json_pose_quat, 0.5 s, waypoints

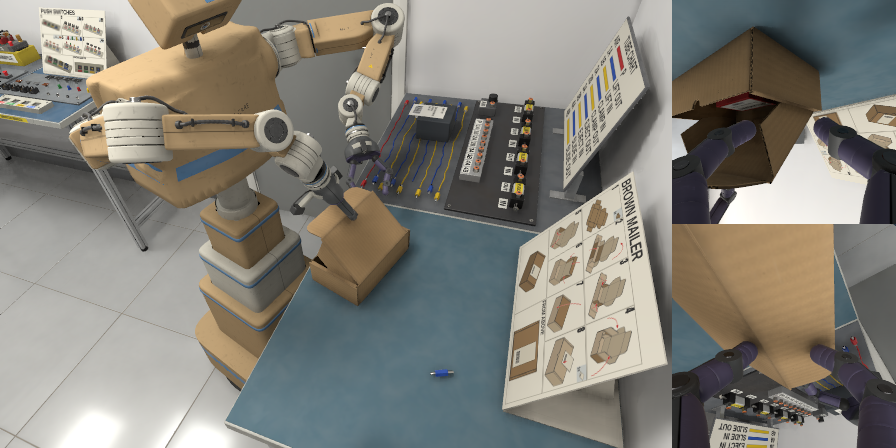R 436 -4 1011, 2 47 -88, -94 30 14, 42, tips 0 -29 146, 0 29 147. L 423 131 954, 64 -52 -56, 63 78 -1, 46, tips 0 32 146, 0 -30 147. Base. Camera 896 -559 1643, -48 54 -69, 79 60 -8
{"right": {"position": [0.436, -0.004, 1.011], "rotation": [0.148, -0.560, 0.791, 0.195], "gripper": 0.042, "thumb": [0.000, -0.029, 0.146], "index": [0.000, 0.029, 0.147]}, "left": {"position": [0.423, 0.131, 0.954], "rotation": [0.441, 0.289, 0.834, -0.161], "gripper": 0.046, "thumb": [0.000, 0.032, 0.146], "index": [0.000, -0.030, 0.147]}, "base": [0.000, 0.000, 0.000]}

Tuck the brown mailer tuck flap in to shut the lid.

{"right": {"position": [0.436, -0.005, 1.010], "rotation": [0.149, -0.561, 0.791, 0.194]}, "left": {"position": [0.453, 0.178, 0.975], "rotation": [0.276, 0.276, 0.905, -0.170], "thumb": [0.000, 0.031, 0.146], "index": [0.000, -0.032, 0.146]}, "base": [0.000, 0.000, -0.001]}
